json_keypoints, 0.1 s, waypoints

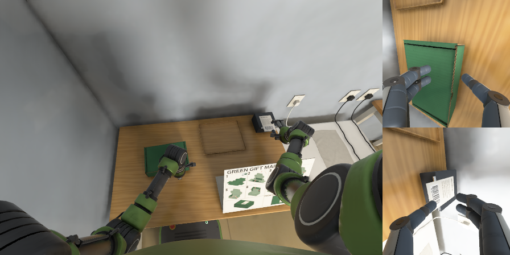R 579 -549 131, 79 0 -61, 61 0 79, 36, tips 0 -27 145, 12 27 147, -12 26 147. L 415 29 104, 44 2 -90, -90 -4 -44, 58, tips 0 38 145, 12 -37 146, -12 -37 147. Base. Camera 101 -10 1023, 51 -5 -86, -10 -99 0
{"right": {"points": [483.6, -549.1, 203.9, 561.9, -548.6, 108.7, 596.0, -548.5, 153.5], "thumb": [0.0, -27.2, 145.4], "index": [11.5, 26.7, 146.5], "middle": [-11.5, 25.8, 146.7]}, "left": {"points": [362.2, 26.6, 211.8, 379.6, 27.7, 86.7, 449.8, 30.9, 121.0], "thumb": [0.0, 38.3, 145.4], "index": [11.5, -37.3, 146.4], "middle": [-11.5, -36.8, 146.7]}, "base": [0.0, 0.0, 0.000]}

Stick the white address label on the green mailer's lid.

{"right": {"points": [483.6, -543.7, 178.3, 564.7, -543.7, 86.6, 594.1, -543.4, 125.6], "thumb": [0.0, -20.8, 143.3], "index": [11.5, 21.5, 145.0], "middle": [-11.5, 20.6, 145.1]}, "left": {"points": [361.3, 26.9, 211.9, 378.8, 28.5, 87.0, 448.7, 31.5, 121.0], "thumb": [0.0, 39.8, 145.0], "index": [11.5, -37.1, 146.3], "middle": [-11.5, -36.2, 146.7]}, "base": [0.1, 0.0, 0.000]}
